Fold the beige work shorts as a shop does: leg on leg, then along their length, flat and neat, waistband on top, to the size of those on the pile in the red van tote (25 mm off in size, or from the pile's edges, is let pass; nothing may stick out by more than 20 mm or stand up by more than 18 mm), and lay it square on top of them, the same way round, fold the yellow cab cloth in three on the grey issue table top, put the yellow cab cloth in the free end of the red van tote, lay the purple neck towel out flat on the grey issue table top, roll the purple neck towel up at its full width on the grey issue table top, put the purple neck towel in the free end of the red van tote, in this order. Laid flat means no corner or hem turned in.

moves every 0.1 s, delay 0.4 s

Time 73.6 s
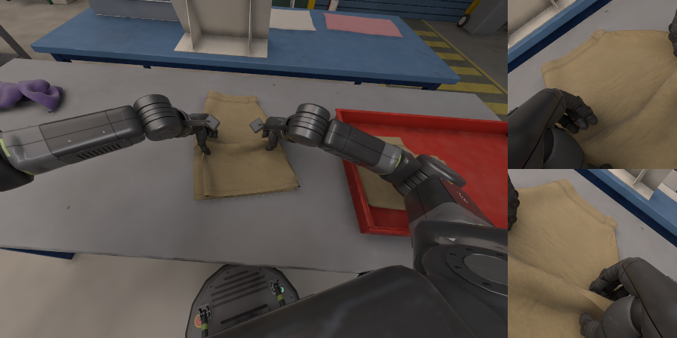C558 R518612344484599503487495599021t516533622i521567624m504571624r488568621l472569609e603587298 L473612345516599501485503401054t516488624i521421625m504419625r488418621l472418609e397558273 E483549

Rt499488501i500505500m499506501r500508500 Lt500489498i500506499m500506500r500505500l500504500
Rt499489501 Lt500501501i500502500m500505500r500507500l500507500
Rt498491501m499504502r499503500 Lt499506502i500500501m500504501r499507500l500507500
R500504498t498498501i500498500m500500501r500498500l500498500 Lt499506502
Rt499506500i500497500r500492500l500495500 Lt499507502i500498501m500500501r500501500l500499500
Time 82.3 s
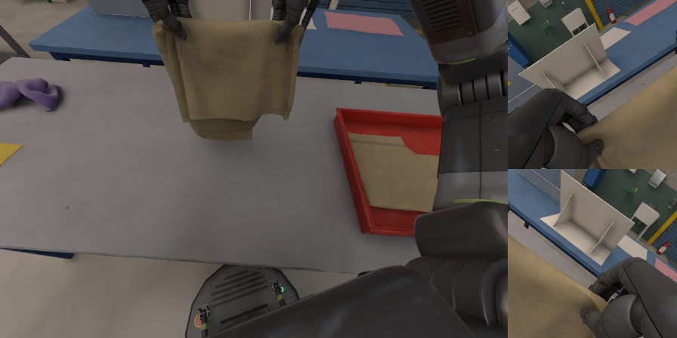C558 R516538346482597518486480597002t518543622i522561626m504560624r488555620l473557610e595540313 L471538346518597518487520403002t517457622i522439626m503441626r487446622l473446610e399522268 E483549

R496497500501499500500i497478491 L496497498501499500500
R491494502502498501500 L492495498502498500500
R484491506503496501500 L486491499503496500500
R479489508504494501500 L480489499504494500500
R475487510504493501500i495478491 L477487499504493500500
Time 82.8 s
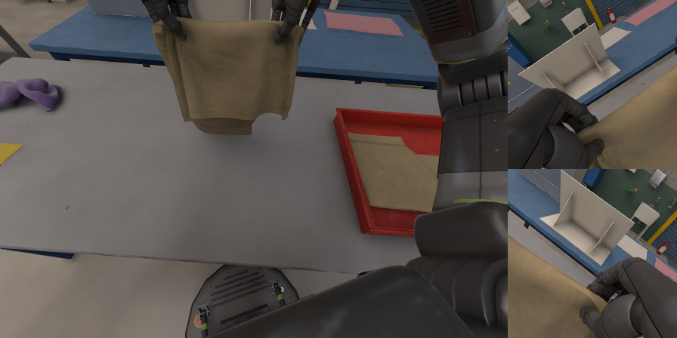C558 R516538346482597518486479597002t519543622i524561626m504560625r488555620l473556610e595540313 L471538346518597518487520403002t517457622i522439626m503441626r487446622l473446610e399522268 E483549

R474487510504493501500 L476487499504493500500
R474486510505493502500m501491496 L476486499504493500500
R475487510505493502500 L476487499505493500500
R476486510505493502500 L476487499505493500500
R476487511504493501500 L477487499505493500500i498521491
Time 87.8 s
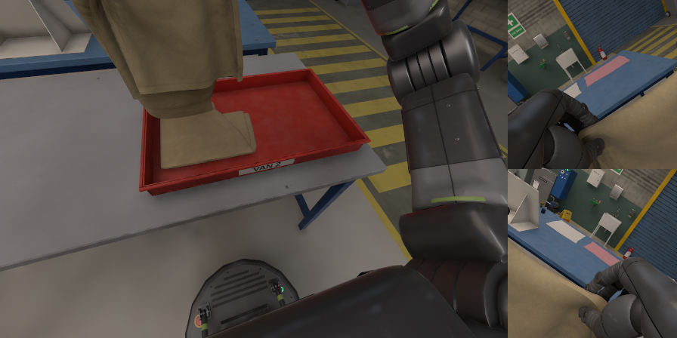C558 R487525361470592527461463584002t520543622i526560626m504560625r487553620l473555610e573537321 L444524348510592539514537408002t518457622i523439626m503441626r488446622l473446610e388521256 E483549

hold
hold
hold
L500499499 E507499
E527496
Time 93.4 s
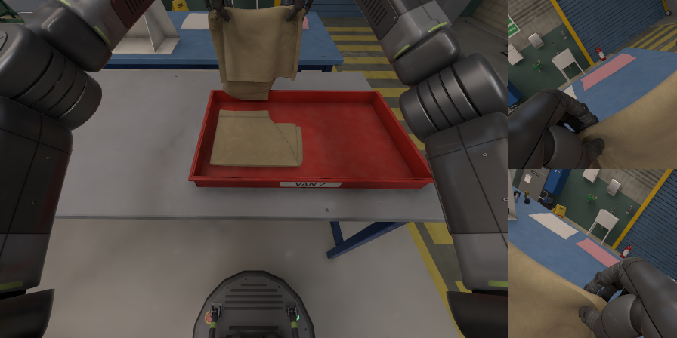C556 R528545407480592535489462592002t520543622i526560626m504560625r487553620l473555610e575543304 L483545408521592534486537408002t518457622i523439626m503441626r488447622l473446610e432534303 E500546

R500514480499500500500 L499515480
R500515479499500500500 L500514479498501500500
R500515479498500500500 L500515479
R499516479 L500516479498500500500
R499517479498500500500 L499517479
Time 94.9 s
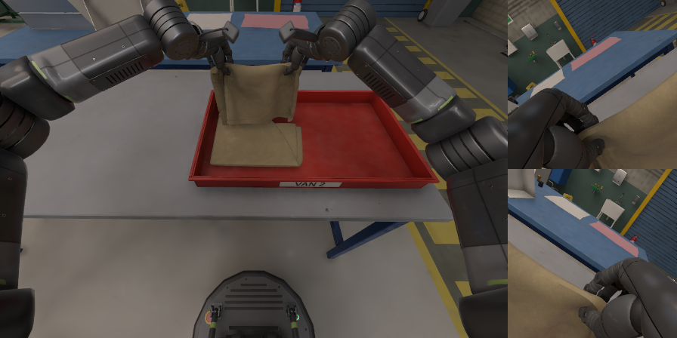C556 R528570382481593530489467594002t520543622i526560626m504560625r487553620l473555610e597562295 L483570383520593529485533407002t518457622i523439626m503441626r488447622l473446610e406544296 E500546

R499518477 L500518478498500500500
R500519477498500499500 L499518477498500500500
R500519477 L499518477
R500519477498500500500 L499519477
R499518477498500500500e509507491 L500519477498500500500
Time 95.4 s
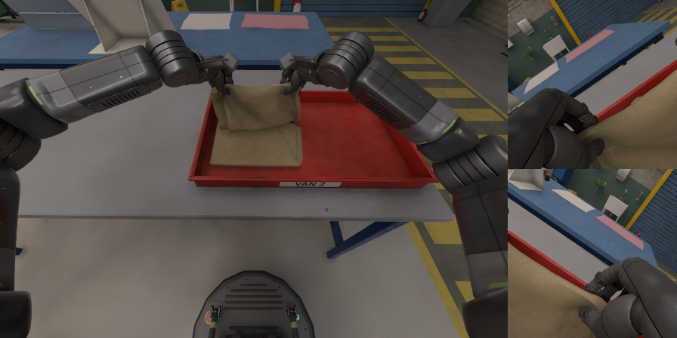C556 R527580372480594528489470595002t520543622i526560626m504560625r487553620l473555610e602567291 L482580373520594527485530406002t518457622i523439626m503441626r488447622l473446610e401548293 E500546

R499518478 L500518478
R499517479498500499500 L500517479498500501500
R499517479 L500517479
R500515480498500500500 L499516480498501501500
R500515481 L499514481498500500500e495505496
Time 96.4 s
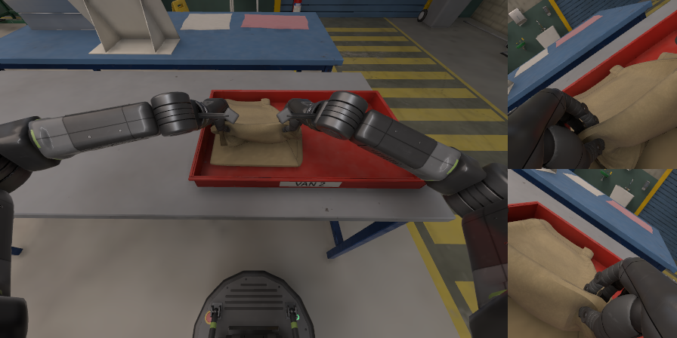C556 R527598352481595523488474596002t520543622i527560626m504560625r487553620l473555610e609576283 L482597353519596522485525404002t518457622i523439626m503441626r488447622l473446610e395556289 E500546

R500508487 L500508486499500501500
R500506491 L500506490
R500503494
L499502498499500500500
L499500499
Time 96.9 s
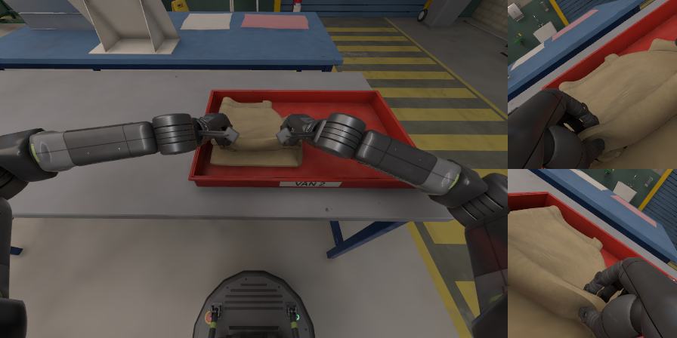C556 R527604344481596521489477597002t520543622i527560626m504560625r487554620l473555610e611579280 L482603345519596521485524404002t518457622i523440626m503441626r488446622l473446610e393559287 E500546

hold
hold
hold
hold
R500499497 L500500497
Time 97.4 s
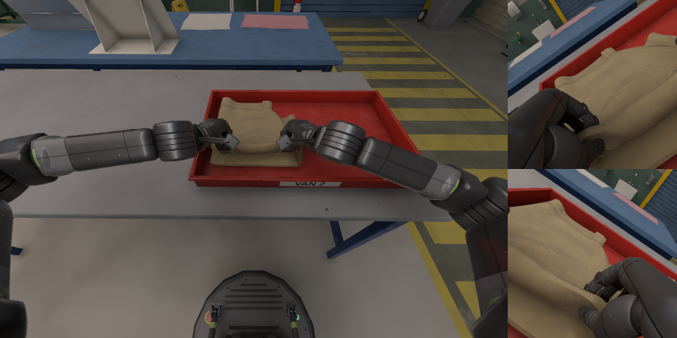C555 R527605343481596521488477597002t520543622i527560626m504560625r487554620l473555610e612579280 L482605344519596519485522404002t518457622i523440626m503441626r488446622l473446610e393559287 E500546

R500500495 L500501495
R499501493 L499501492
R499501491 L499502490
R499501489 L499502489
R500501489t500529484 L500502489
R499502489 L500502489
R499502489 L500502489
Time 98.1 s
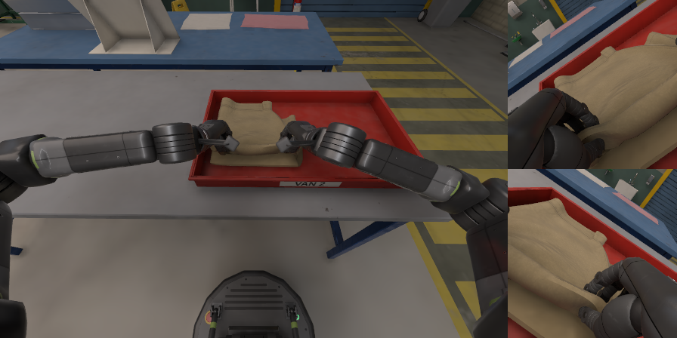C556 R527605341481596521488477597002t520543622i527560626m504560625r487554620l473555610e612580279 L482605341519596520485522404002t518457622i523440626m503441626r488446622l473446610e392560286 E500546

R499503490499500499500e502498499 L500502490
R500502492m501490496e502498499 L500502492
R500502495e501499500
hold
hold
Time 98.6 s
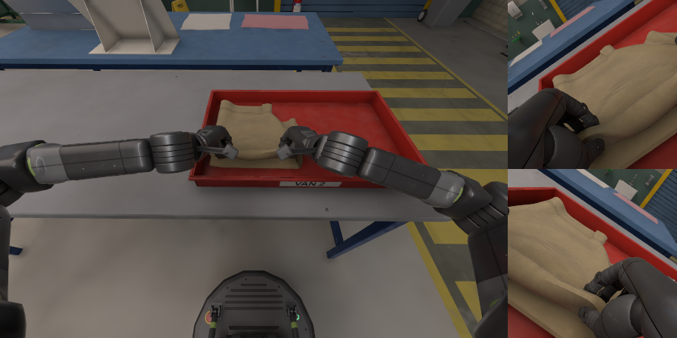C555 R527606336481596521488477597002t520543622i527560626m504560625r487554620l473555610e613580278 L481606337519596520485523404002t518457622i523440626m503441626r488446622l473446610e391561286 E500546

hold
Rt499527486i493480492m500491496 L500501498t501474486i497520492m502511495
R500502498t499524488i493481492r501499500 L500501497500500500500t501476488i497518493m501510495
R500502497t498517492i495484494m500493497r501500500l500501500 L500501496t500483493i497515495m501508497r500500499l500498500
R501502496t498502499i499493497m500497499r500504501l500505500 L500501496t498498499i498507498m500503498r500496500l500495500
R501501497500500500500t497491502i500499499m500501500r500507501l500508500 L500501496t498509502i500501499m501499499r500493500l500495499
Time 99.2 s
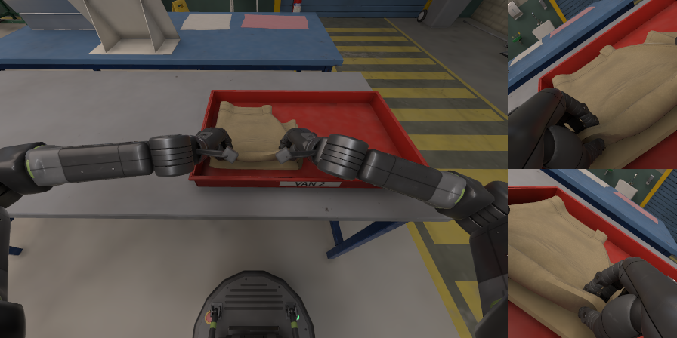C555 R527606336482596521488477597002t520543622i525561626m504560625r487554620l473555610e613580278 L481606336519596520485523404002t518457622i523440626m503441626r488446622l473446610e391561285 E500546

R500501497t497491501l500506500 Ll500494500
R500500498t497490501i500503500m500504500r500507500l500506500 L500501497t498511501i500497499m501496499r500493500l500493500
Rt498492500m500504500 Lt498509500i500496500l500494500
Rt499494500 Lt499507500m500497500
R500499499t500498500i500503500m500504501r500502500l500503500 L500499499t500503500i500496500m500497500r500497500l500496500
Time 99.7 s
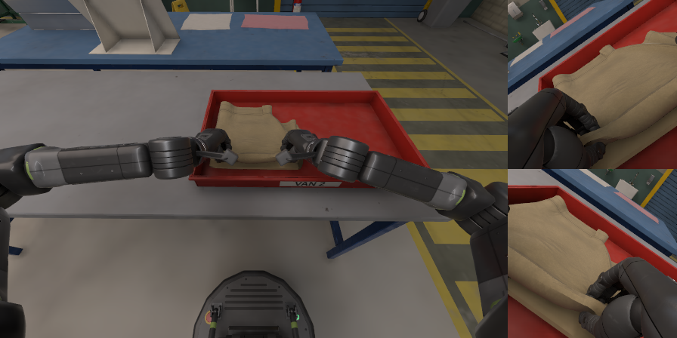C555 R527607334482596521488477597012t516534624i521561626m504561625r488560621l473562610e613580278 L481606335519596520485523404011t516465624i521439625m504439625r488440622l473440609e391561285 E500546

Rt501500500i500504500m501505501r500503500l500503500 Li500496500m500496500
R500499499t501500500m501506501r500503500l500504500 Lt500501500i499494500m500495500r500496500l500495500
Rt501498500i500503500m500507500r500504500l500504500 L500499499t500502500i499494500m499495500r500496500
Rm500505500 Lm499496500
R500499499
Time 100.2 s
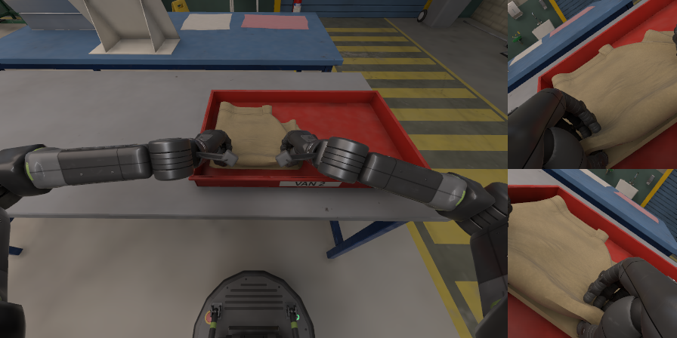C555 R527607334482596521488477597024t514527624i521566626m504566625r488566621l473567610e613580278 L481607335519596520485523404026t515474624i521434625m504433625r488434622l473432609e391562285 E500546

Rt500497500i500503500m500503500r500502500l500503500 Lt500503500i500497500r500497500l500497500
Rt500497500i500503500m500503500r500503500 Li501497501
hold
R500499499 Lm501500501
Rt500497500i500503500m499503500r500503500l500503500 L500498499t500503500i500498500m501497501r500498500l500497500
R500497499m499502500r500502500 L500497499
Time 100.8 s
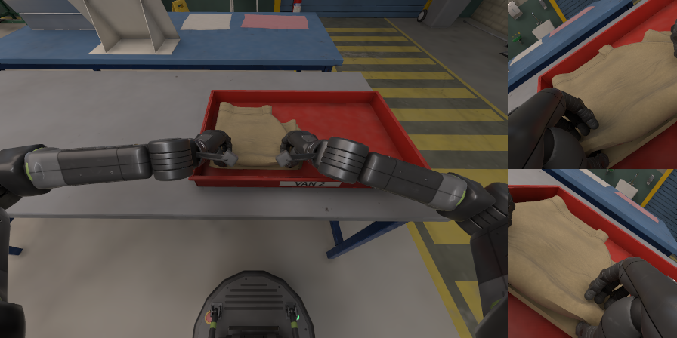C555 R527607334482596521488477597033t515524624i521570626m504573625r488570621l472573610e613580277 L481607335519596520485523404034t515477624i520427625m503428625r487429622l473427609e391562285 E500546

R500494500499500500500t500497500m499502500r500502500l500503500 L500494500t500503500i500498500m500496500r500497500l500497500
R500487500t500497500i500503500m500502500r500502500l500503500 L500487500499500500500t501503500i500497500m500496500r500497500l500497500e500489502
R500480501499500500500t500497500m500501500r500503500 L500480501i500498500l500497500
R500474501t500497500i500503500m501501500r500503500l500503500 L500474501499500500500t500503500r500497500l500497500
R501471501499500500500t500497500i500502500r500503500 L499472501t500503500i500499500m500498500r500497500l500497500
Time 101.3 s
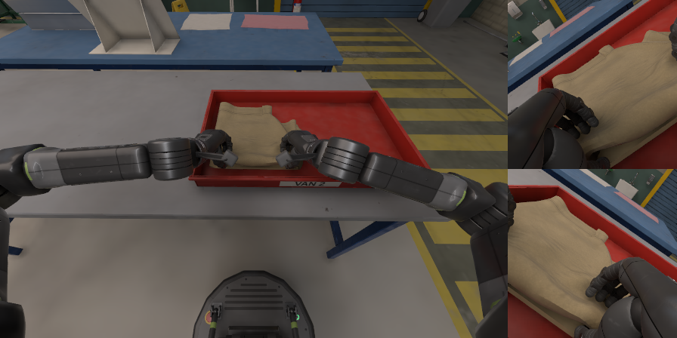C555 R527606334482596520488478597040t515520624i521574626m503576625r488574621l472577610e613580278 L481606335519596520485522404041t514480624i521424626m504425626r487426622l473424609e391561285 E500546

R505470501i500502500m500501500l500502500 L495470502
R509470502t500498500i500502500m500502500r500502500l500502500 L490470502t500502500i500498500m500498500r500498500l500498500
R516469503t500498500i500502500r500502500e511480496 L484468503t500502500e489481489
R521468503i500502500l500502500 L480468503t500502500r500498500l500499500
R521471502m500501500 L480471503l500499500
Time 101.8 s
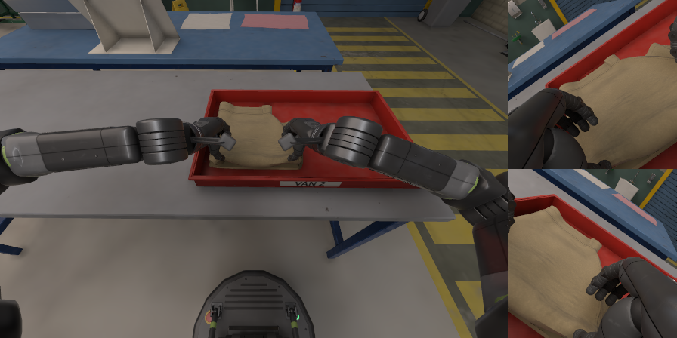C556 R527594335482597519488479597047t515516624i521578626m504578625r488579621l472580610e613574281 L481594335519597518485521403048t515484624i521422626m504421626r487421622l473419609e390554285 E500546

R517478501 L483479502
R510488501 L490488501
hold
hold
R500499499
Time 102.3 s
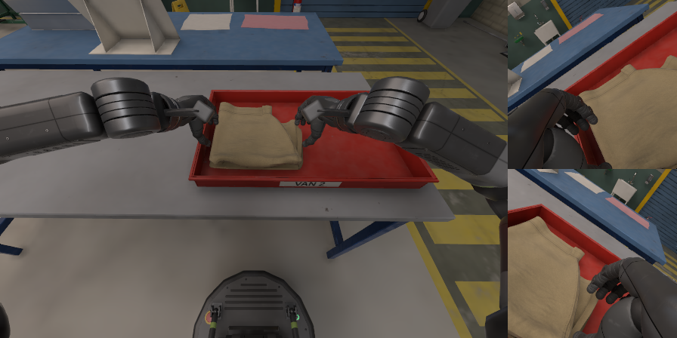C555 R536581336482597519488479597051t515514624i521580626m504580625r488580621l472583610e618566278 L472581337519597518485521403052t515486624i521420626m504420626r487419622l473417609e384547279 E500546

hold
R495499503t500501500i500499500m500499500r500499500l500499500 L497497500500500501500
R488500511500501499500 L492495502
R478501523499502498500t500502500r500497500l500497500 L484491505499500502500
R468502533498503498500t501508499i500496499m500498499 L476488508500500503500
R462503539498504497500t500502500i500497500m500498500l500500499 L471485509500500504500
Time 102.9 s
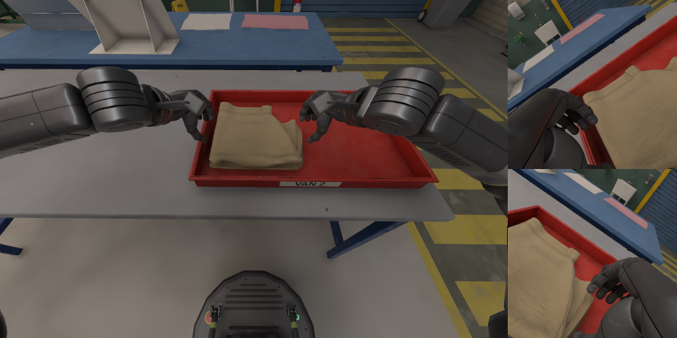C555 R537580336482597519488479597051t515514624i521580626m504580625r488580621l472583610e618566278 L471580337519597518485521403052t515486624i521420626m504420626r487419622l473417609e384547278 E500546

R460504540498504497500t500504500i500497500r500497500l500497500 L470485509500500504500
R461504538498504497500t501512498i499493499m500496500r500496500l500495500e452493530 L471485508500500504500
R462504536498504497500t500502500i500496500m500496500r500496500 L472485508500501504500
R463505535498504497500t500501500i500496500m500495500r500496500l500496500 L473486508500500504500
R464507533498504498500m500496500r500497500l500497500 L474487508500500504500
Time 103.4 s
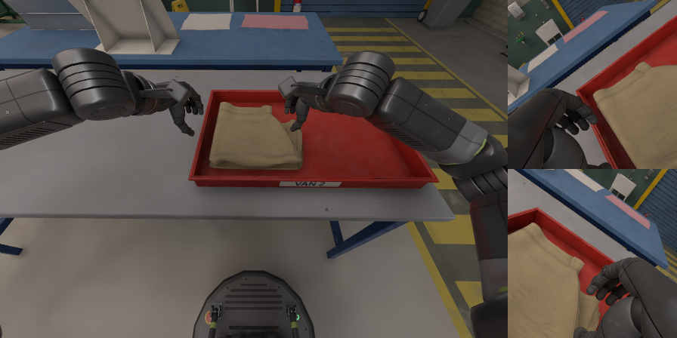C555 R524582350486598516492482598044t515519624i521577625m504578625r488577621l472580609e601566293 L462576341514597518484520403052t515487624i521420626m504420626r487419622l473417609e380545273 E500546

R465507532499504498500t500502500i500496500m500496500r500496500l500496500 L474488508500500504500
R466507529499504498500t500501500i500499500m500499500 L475488507500500504500e496494492
R466507528499504498500t501512498i500494499m500497499r500496500l501496500 L475489507500500504500
R466507526499503498500t500500501i500499500m500498500r500499500 L475489507500500503500
R465508526t499502501i500497501m500496501r500496500l500496500 L474489507500500502500
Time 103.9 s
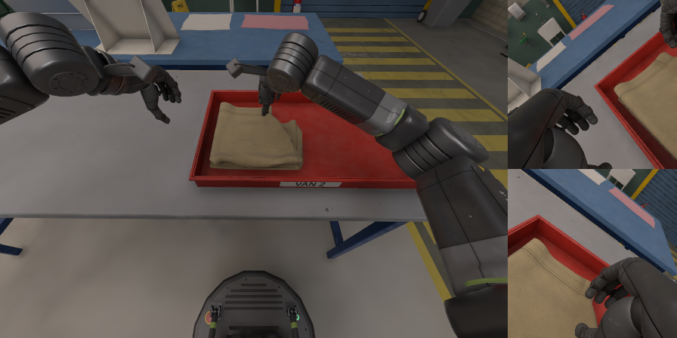C555 R506585368491599512497488599033t515523624i521570625m504572625r488571621l472573609e577563303 L448570345508598517482519403052t515487624i521420626m504420626r487419622l473417609e377544268 E500546

R463510525t499499501i500498501m500497501r500497500e448485500 L472490508
R462512525t500504500i500496500m500495500r500496500l500497500e445479497 L471490508
R463511524t500506499i500496499m500498499e440478491 L473491507
R468511521t501514496i500492498m500496499r500497500l500497500e437486486 L477492506
R475511516t500502500i500498500m500497500e438493481 L482493505
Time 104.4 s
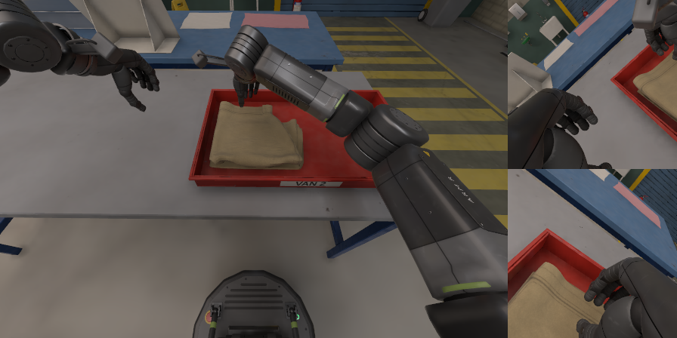C556 R490589381495599510502490599025t515527624i521566626m504568625r488566621l472568609e553559306 L435565349503598517481517403052t515487624i521420626m504420626r487419622l473417609e374542263 E500546

R484513510t500504499i500497500m500498500r500498500l500498500e445498479 L488494503
R492516504t499495502i500502501m500498501e463502484 L494496501
R499518500t500505499i500497499m500498500e483505493
R502519499t500496501i500501500m500499500e495508498
R503518499t500497501e498509499
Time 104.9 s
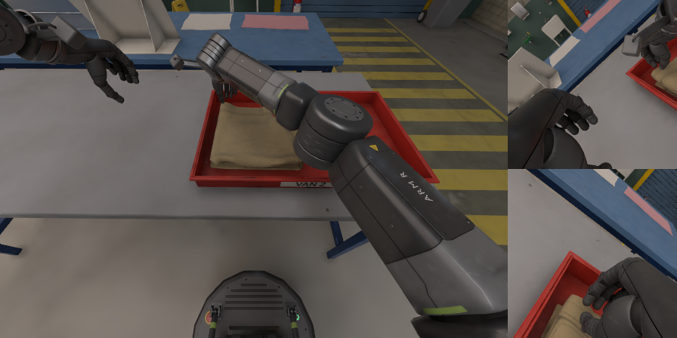C555 R474596391495599510501490599009t516537623i521560625m504562625r488562621l472564609e526553300 L424562353503598517481517403052t515487624i521420626m504420626r487419622l473417609e373542260 E500546

R502515498i500502501e498509498 L501498499
R501511497e498507498
R501509496e498506498
R502507497e498505498
R502505497e499504499
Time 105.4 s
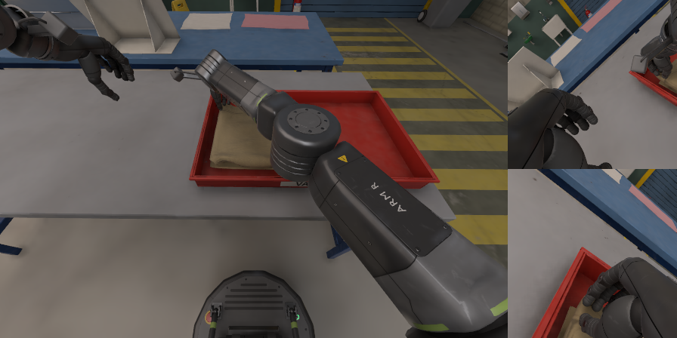C556 R473604392495599511502489599011t515534624i521560625m504561625r488561621l472563609e522555298 L422561353503598517481517403052t515487624i521420626m504420626r487419622l473417609e373542260 E500546

R502504498e499503499
R502504498e499503499
Rt499498501e498503499
Rt499497501
Ri500501500
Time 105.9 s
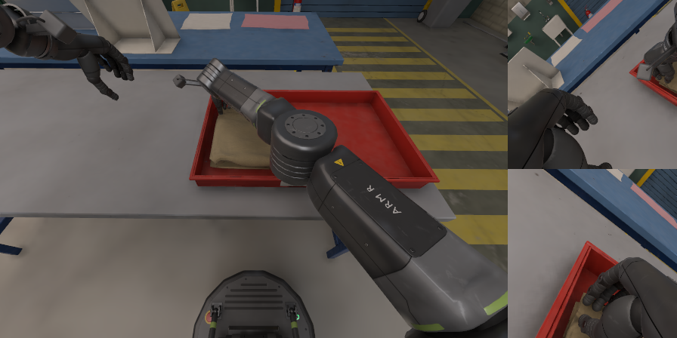C555 R473607392495599511502489599011t516534624i521560625m504561625r488561621l472563609e522557298 L422561353503598517481518403052t515487624i521420626m504420626r487419622l473417609e373542261 E500546

Rm499499501
Rt499496501
hold
Rt499496501 L502498500
hold
Rt499495501
hold
